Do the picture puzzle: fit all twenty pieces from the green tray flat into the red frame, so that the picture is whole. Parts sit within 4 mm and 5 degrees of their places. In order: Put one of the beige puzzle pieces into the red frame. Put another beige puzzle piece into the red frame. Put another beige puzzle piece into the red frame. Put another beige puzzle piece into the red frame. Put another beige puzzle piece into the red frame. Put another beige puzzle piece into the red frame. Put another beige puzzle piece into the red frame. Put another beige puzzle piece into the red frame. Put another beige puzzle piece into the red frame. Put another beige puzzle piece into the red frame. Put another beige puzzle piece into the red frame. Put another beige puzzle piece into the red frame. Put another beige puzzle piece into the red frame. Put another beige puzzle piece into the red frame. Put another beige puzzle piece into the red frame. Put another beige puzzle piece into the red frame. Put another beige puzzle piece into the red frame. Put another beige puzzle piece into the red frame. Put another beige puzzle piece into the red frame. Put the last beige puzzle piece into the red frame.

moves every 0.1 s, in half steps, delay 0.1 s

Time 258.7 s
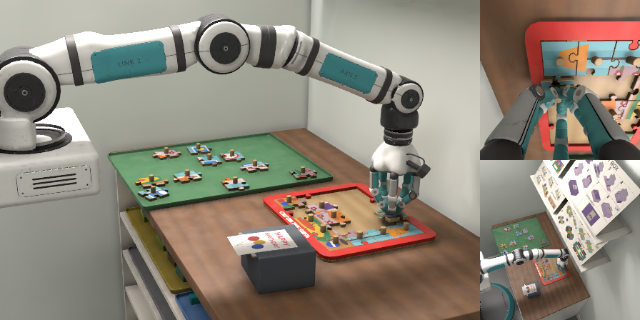C520 R583660601500600500416500555006t500490645i508497645m506507646r496512647l489492647e490565574

R492498493513516498500
R496498496
R499502498502502499500
R500504500
R497506499
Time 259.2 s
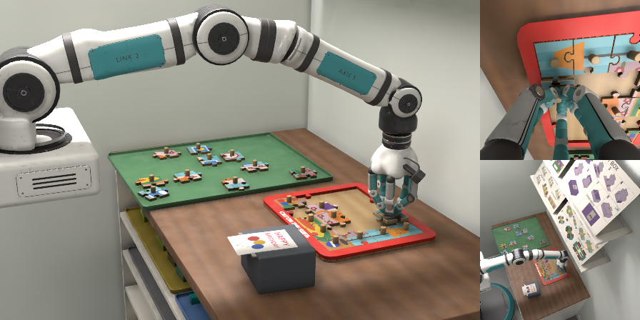C520 R583661600501600506421497561006t500490645i508497645m506507646r496512647l489492647e490561572

R497508499
R498508496
R498510496
R499506498
hold
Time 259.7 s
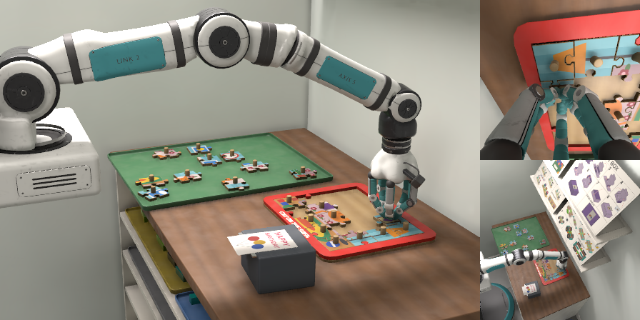C520 R583663600501600506421497561006t500490645i508497645m506507646r496512647l489492647e490562572

hold
Rt500511493i485505490m489485488r509483488l518509488
Rt500504498i495502497m496495497r503494497l506503497
Rt500499500i501500500m500501500r500501500l499500500
hold
Rt500500499i501500499m500501499r499500499l500500499
Rt500499499i501500499m501501499r499500499l499500499
Rt500497499i503499499m502503499r498502499l497500499
